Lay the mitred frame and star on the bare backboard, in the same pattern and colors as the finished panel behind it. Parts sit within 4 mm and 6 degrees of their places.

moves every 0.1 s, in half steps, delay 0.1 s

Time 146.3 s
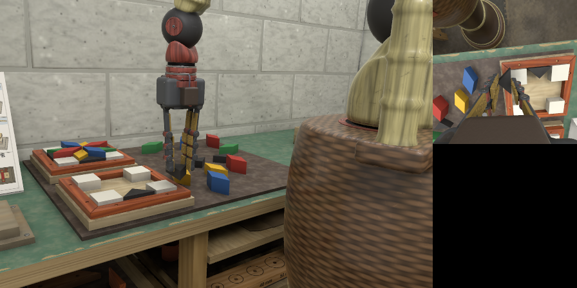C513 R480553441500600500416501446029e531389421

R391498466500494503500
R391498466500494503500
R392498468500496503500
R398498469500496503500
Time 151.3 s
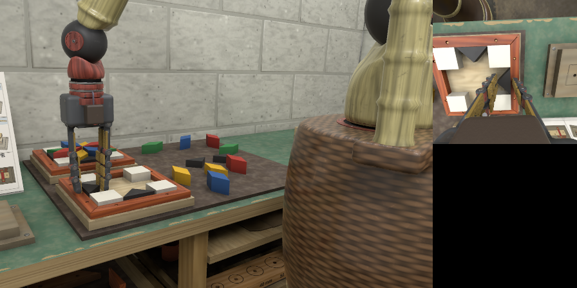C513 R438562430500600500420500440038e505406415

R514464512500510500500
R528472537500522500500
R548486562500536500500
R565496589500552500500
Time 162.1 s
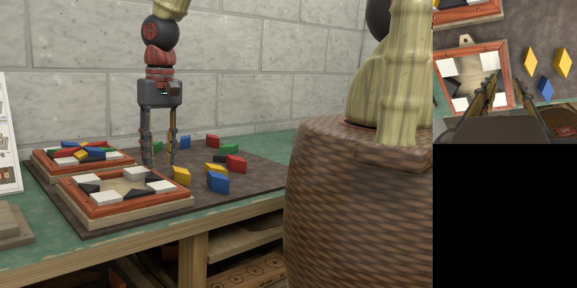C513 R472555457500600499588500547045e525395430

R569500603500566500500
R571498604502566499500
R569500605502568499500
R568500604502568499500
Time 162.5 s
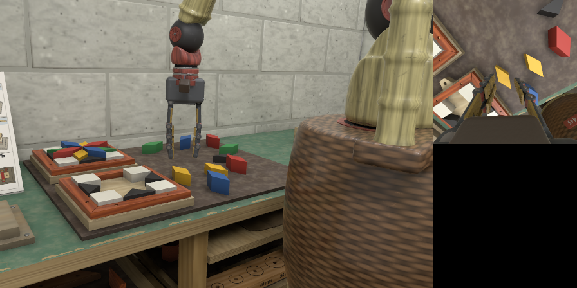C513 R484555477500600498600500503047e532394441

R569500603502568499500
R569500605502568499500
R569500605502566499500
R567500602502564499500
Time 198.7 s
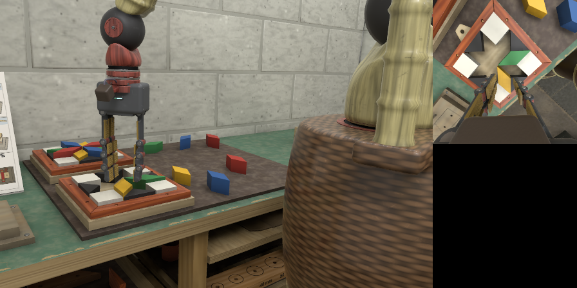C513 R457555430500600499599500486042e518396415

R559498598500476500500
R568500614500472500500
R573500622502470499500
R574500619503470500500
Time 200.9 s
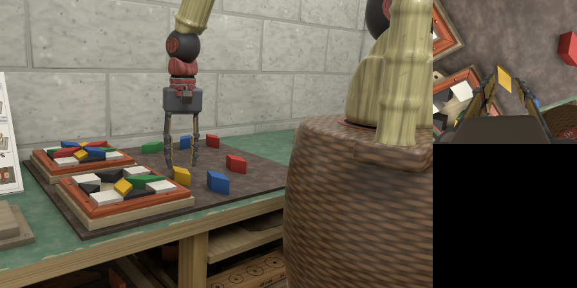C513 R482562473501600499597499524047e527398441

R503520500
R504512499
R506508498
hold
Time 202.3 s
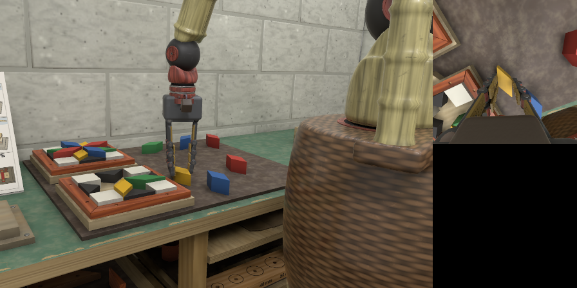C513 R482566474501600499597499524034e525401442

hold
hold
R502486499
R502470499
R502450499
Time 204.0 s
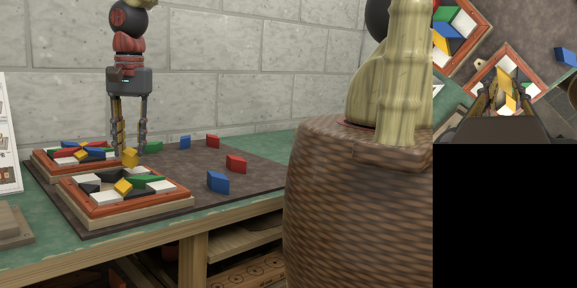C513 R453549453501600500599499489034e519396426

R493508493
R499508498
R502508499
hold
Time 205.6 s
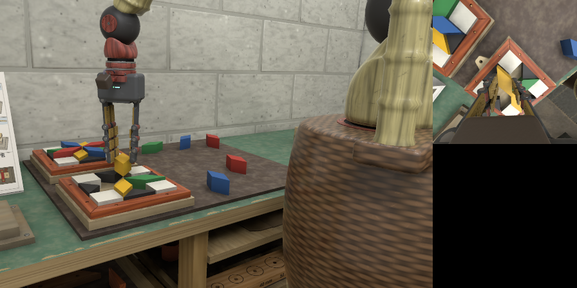C513 R450553451501600500599499485034e515399426

R504510499
R504510499
R502510499
R502512499
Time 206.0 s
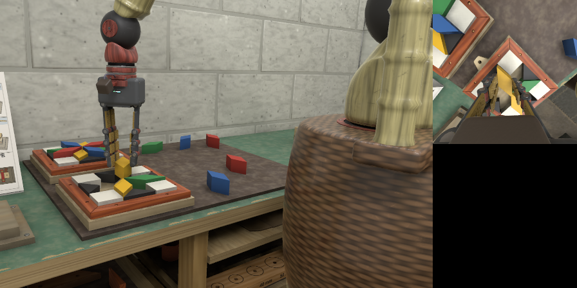C513 R450555451501600500599499485034e514400426

R503512500
R504510499
R503510500
R503510500
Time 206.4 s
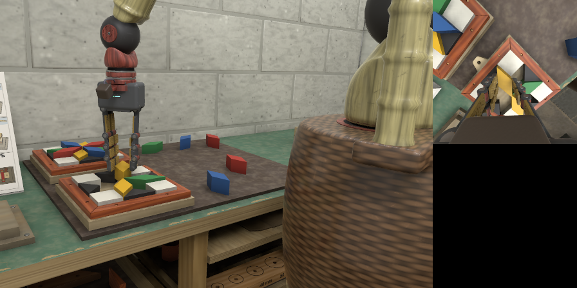C513 R450558451501600500599499486034e513401426

R502510503
R502510503
R502510503
hold
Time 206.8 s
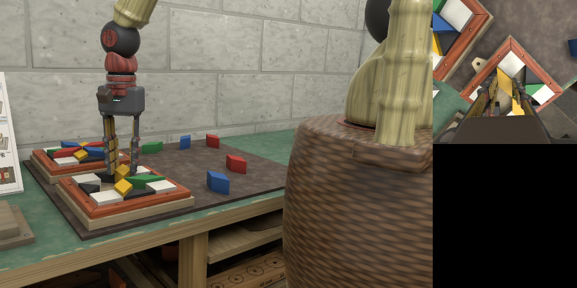C513 R450560452501600500599499486034e512403427

hold
R503500500501500502510
R503500500501500502508
hold
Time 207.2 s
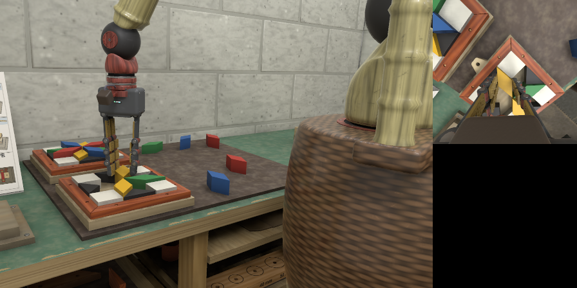C513 R450560452501600500599499485034e512404427

R503498500500500500500
hold
hold
R503500498
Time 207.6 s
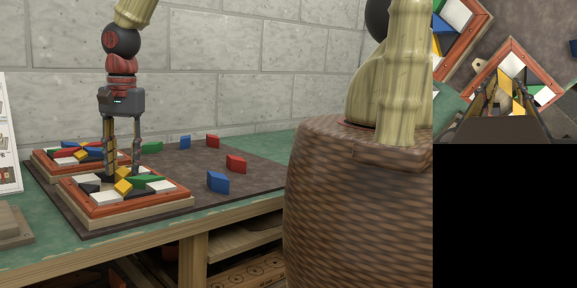C513 R450560452501600500599499485042e512403428

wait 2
R504488499
R503476500500500500505
R502460506
R504456517
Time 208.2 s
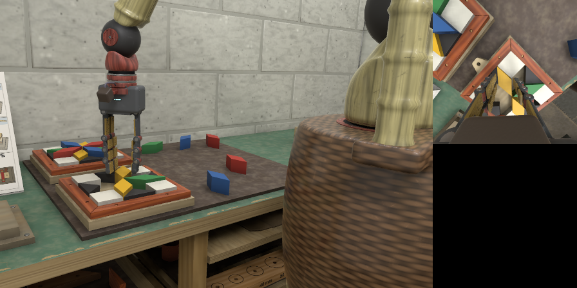C513 R450558452501600500599499486042e513402427

R504464544500502500500
R506480574500504500500
R505490604500506500500
R506498623500508500500
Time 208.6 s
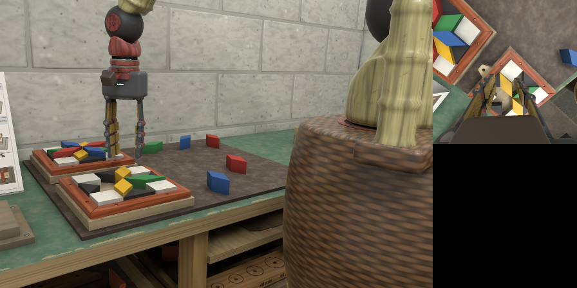C513 R450551460500600500599500484047e516399430

R506500630500508500500
R507498632500506500500
R507496632503506500500
R507498632503506500500
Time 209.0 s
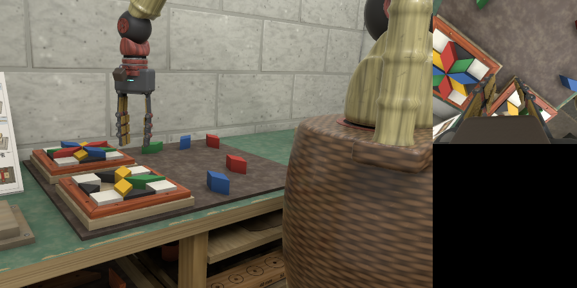C513 R451551487501600498598499479047e517404444

R507498632503506500500
R508500634501508502500
R507500632501508502500
R506502627503506500500
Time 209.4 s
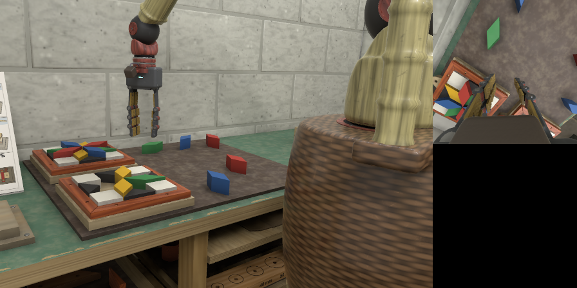C513 R452551514500600498597499474047e517411458

R505508611503506500500
R506516589
R505526555
R502530528503502500500
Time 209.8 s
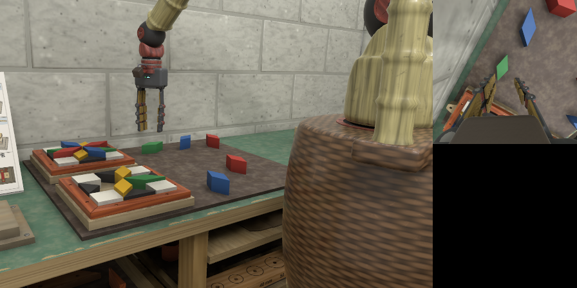C513 R452553538500600498596499470047e517422471

R503526508
R503518500
R502508499
hold
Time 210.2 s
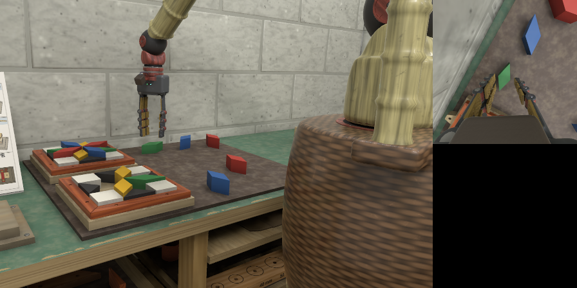C513 R453558542500600499595499469047e516427474

hold
hold
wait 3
R502506499
R502514499
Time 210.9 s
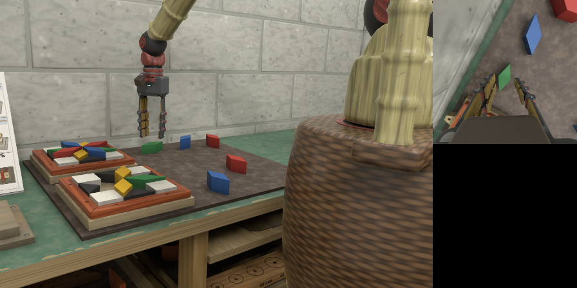C513 R452559542500600499595499470047e516427474

R503522498
R502524499
R502522499
R502516499
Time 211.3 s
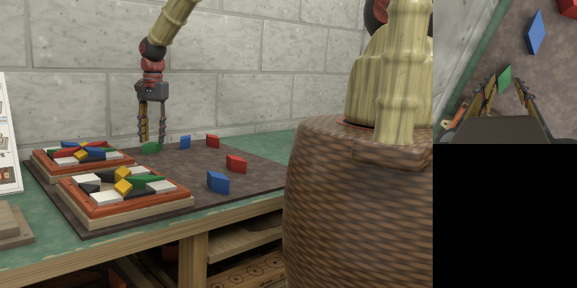C513 R452563542500600499595499470047e515430474

R503512498
R503506498
hold
hold
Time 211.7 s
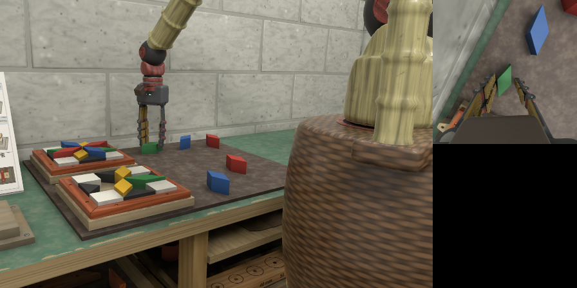C513 R452566542500600499595499470047e515432475

R502498499500500500478
hold
hold
hold
hold
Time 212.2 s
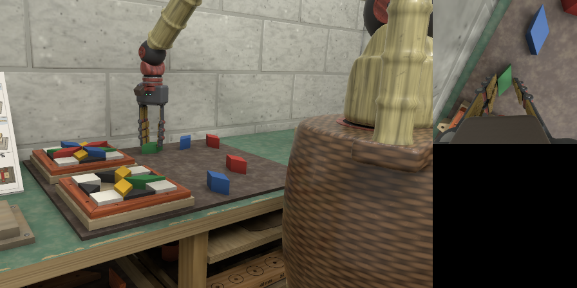C513 R452566542501600499595499470037e515432475

hold
hold
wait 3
R504486499
R504470499
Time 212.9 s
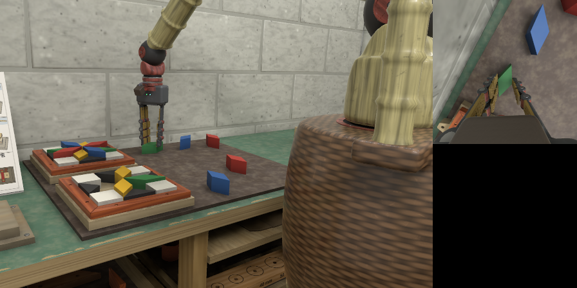C513 R452566542501600499595499469034e515432475

R502448499
R501434494
R500428483500502500500
R499436464500506500500
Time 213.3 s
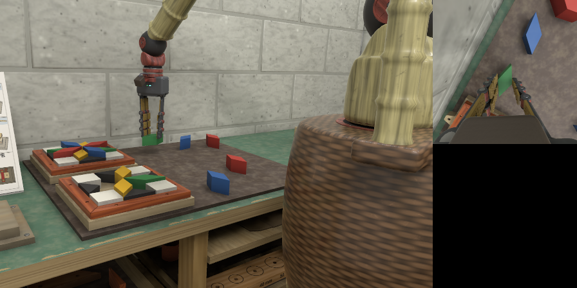C513 R452557541500600499595500469034e516426473

R496456435500512500500
R490474409500516500500
R490492392499518498500
R490498385497518500500
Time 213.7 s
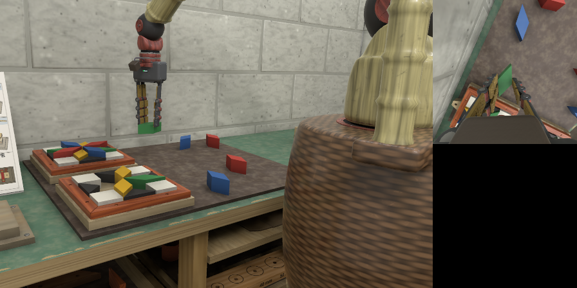C513 R451547529500600500593500462034e518415464

R490500385498520501500
R492500384498520501500
R492498384497520500500
R492498384497520500500
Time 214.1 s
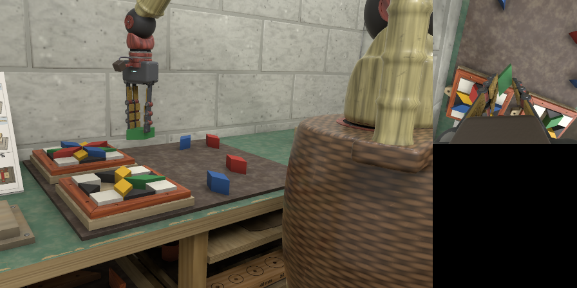C513 R449547506500600500587500450034e517407452

R490500385500520500500
R492500384500520500500
R492498384498520501500
R493498385498520501500
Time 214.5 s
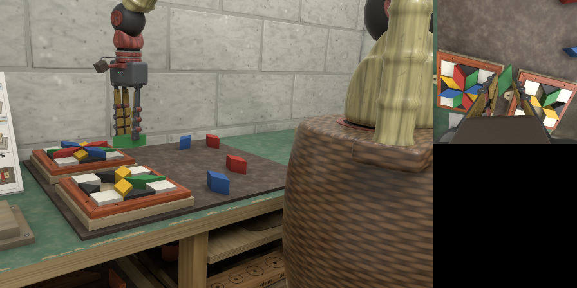C513 R446547482500600500578500438034e516402440

R491498386497520500500
R493500385497518500500
R491500386498518501500
R493500393500518500500
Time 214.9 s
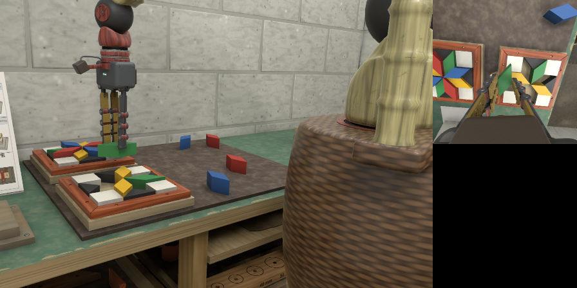C513 R444547458500600500569500428034e515398428

R496502410500516500500
R496504435498512501500
R498512462
R501518484497504500500
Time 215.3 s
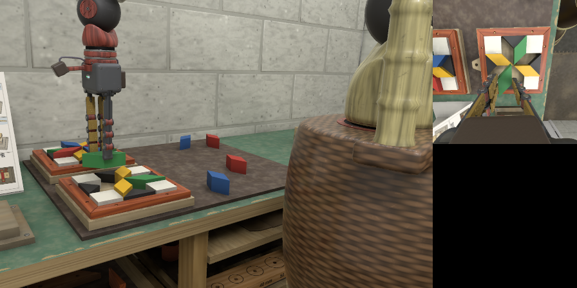C513 R442547439500600501560500420034e514397418

R503518498
R503510500
R504504499
hold
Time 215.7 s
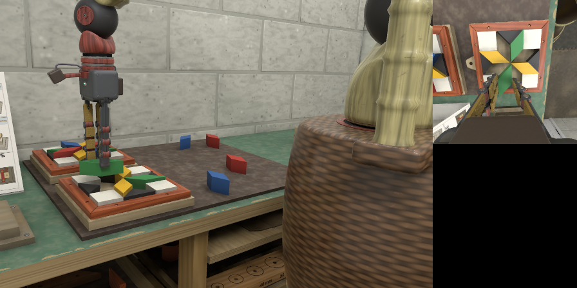C513 R442551438501600499559499419034e512399418

hold
hold
R502500499
hold
hold
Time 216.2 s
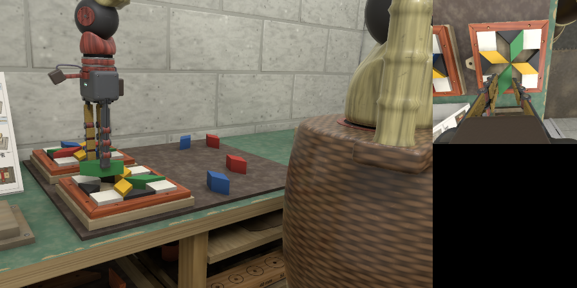C513 R442551437500600499559499419034e512399418

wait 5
R502502499
R502506499
R503510500500498500500
R504512499
R504512499
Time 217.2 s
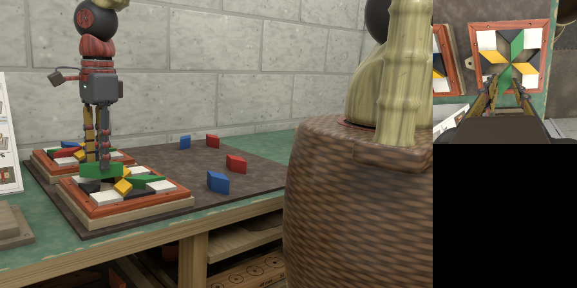C513 R442552437501600499560499420034e511400418

R503510498501500502500
R502510499
R503510498
R504510499
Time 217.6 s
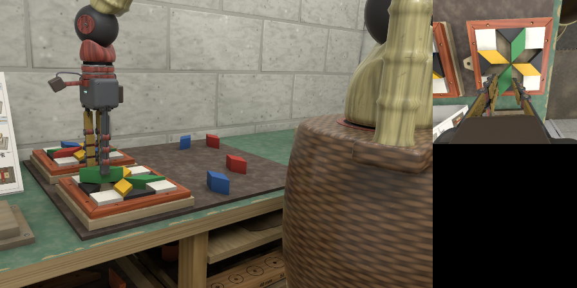C513 R442555437500600500560500420034e510401419

R503512500
R503512500
R502512499
R500510497
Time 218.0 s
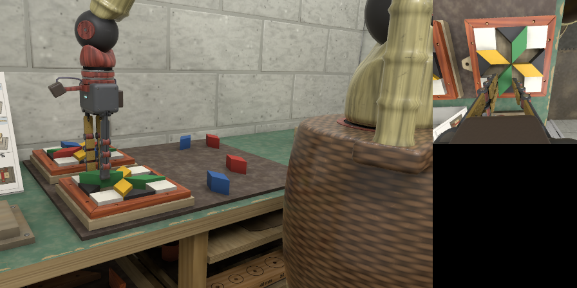C513 R442557437500600500560499420034e509403419

R500510497
R499510498
R500508497
R500504497
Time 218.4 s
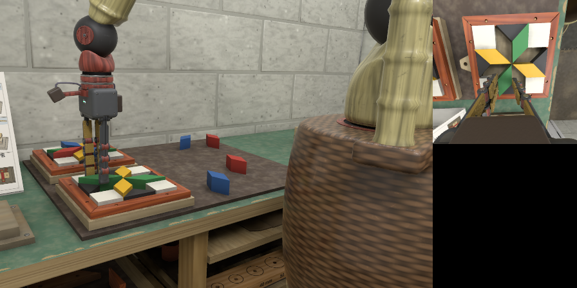C513 R441560437500600500560500420034e508405419

hold
R502500499
hold
R502500499500500500510
R502500499500500500508
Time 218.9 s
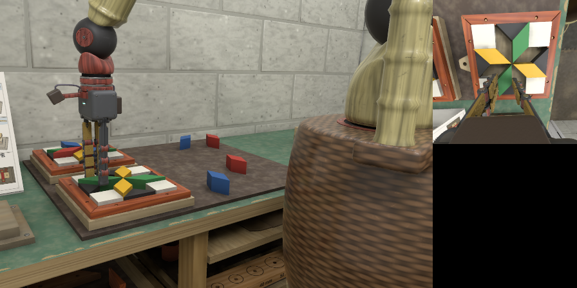C513 R441560437500600500560500420034e507405419

hold
hold
hold
hold
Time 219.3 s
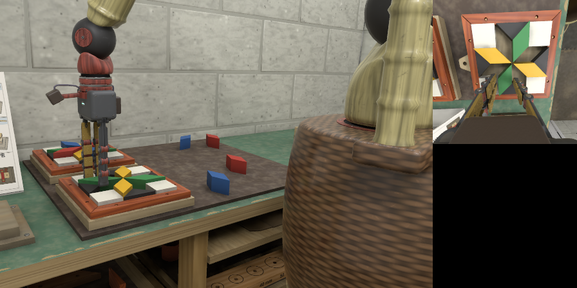C513 R441560437500600500560499420042e507405419

hold
hold
R504488499
R504478499500500500505
R508466501500498500500
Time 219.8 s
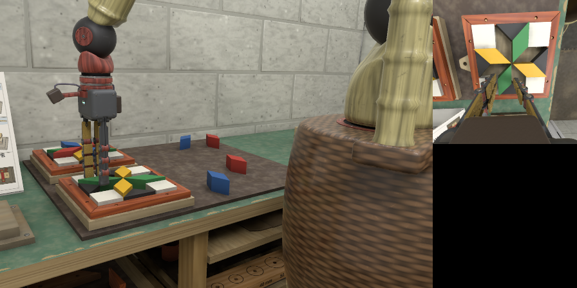C513 R441559437500600500560499420042e507405419

R518464505500492500500
R539472514500480500500
R565486523500468500500
R591496532500456500500
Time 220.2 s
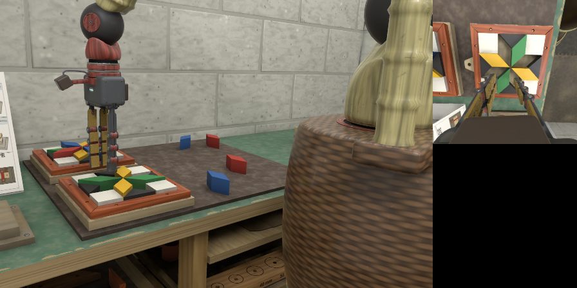C513 R446553439500600499567499426046e512400419

R606498536500446500500
R614500540500442500500
R616500541500440500500
R616500541502440499500
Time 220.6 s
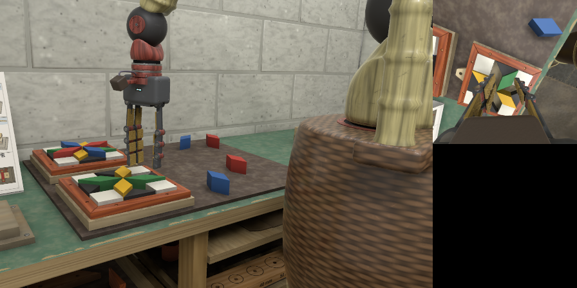C513 R467553447500600499590500456047e523394423

R615500542502440499500
R615500542502440499500
R612502541500442497500
R598502536500450497500
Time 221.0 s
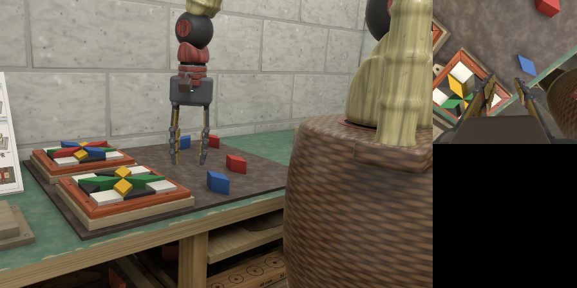C513 R491553455499600499600501497047e535389428

R580506527502458499500
R551510518502472499500
R529514509502486499500
R511514505
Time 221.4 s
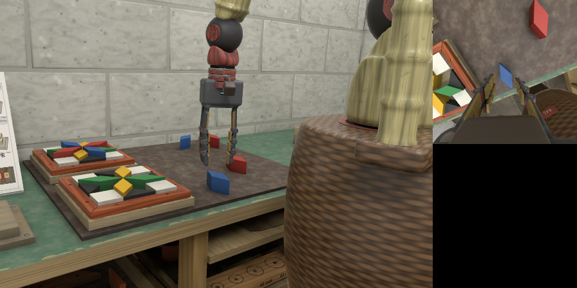C513 R505554460500600499597501523047e543388431

R503512500
R502506499
hold
hold
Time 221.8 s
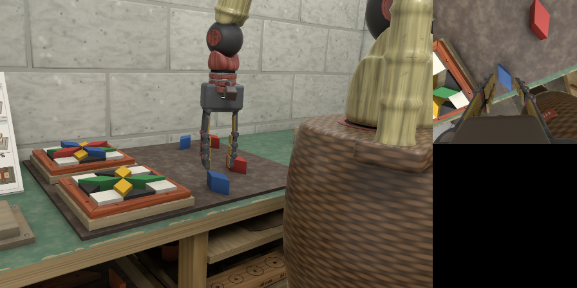C513 R505556460500600499597500524047e542389433

hold
hold
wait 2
R503508500
R503514500
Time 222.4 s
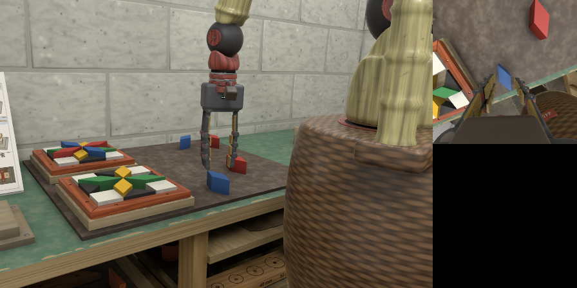C513 R505556460500600499597500524047e542389433

R502522499
R502524499
R503524498
R504520499
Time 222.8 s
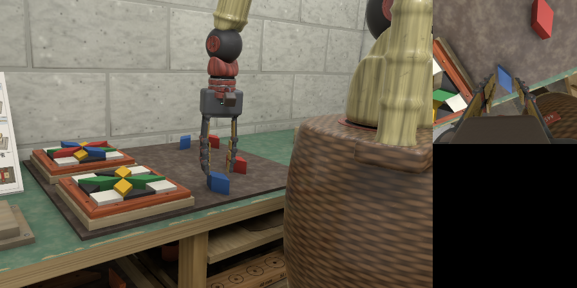C513 R505560461500600499597500524047e539392435

R504514499
hold
R503502500
R503500500500500500478
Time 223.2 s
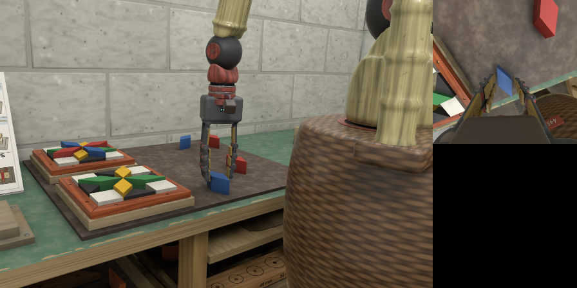C513 R505563461500600499597500524047e537394436

hold
hold
R503500498
hold
hold
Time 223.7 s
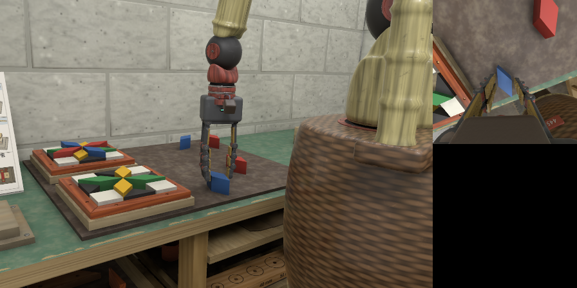C513 R505563461500600499597500524043e537394436

hold
hold
hold
hold
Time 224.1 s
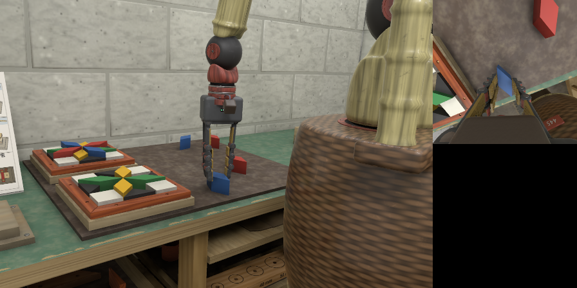C513 R505563460500600499597500524034e537394436

R503488500
R503472500
R502452499
R502440496500498500500
R490436490500496500500
